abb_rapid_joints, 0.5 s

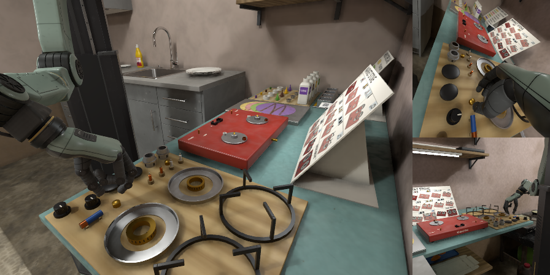R joints -1 19 77 37 -99 -91, 558 131 68, 0 0 -100, -13 99 0, 27, tips 20 33 149, 31 79 150, 8 79 150, -14 48 80. Torso joints 755. Base. Camera 1005 258 373, -88 21 -43, 26 97 -4
MoveAbsJ [-1.3,19.4,76.7,37.3,-98.6,-91.4], vmax, fine, tool0;
g_MoveTo 27.0;
Set_thumb [19.9,32.9,148.8];
Set_index [30.6,79.1,149.7];
Set_middle [7.8,78.8,150.1];
Set_ring [-13.8,48.2,79.7];
Set_torso [755.0];
Set_base [0.0,0.0,0.0];

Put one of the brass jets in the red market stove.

MoveAbsJ [-1.4,19.5,70.7,36.9,-94.0,-94.8], vmax, fine, tool0;
g_MoveTo 26.9;
Set_thumb [19.8,32.8,148.8];
Set_index [30.7,78.4,149.8];
Set_middle [7.8,78.9,150.1];
Set_ring [-13.9,48.2,79.8];
